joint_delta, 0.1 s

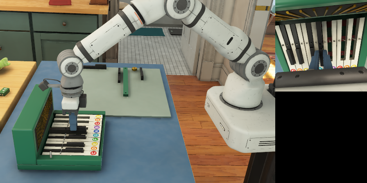R joints -11 49 75 0 56 16, 701 123 952, -1 0 -100, -10 -100 0, 10. Torso joints 551. Camera 647 1046 1571, -15 -87 -47, -99 14 5

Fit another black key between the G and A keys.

R501504501500495499490
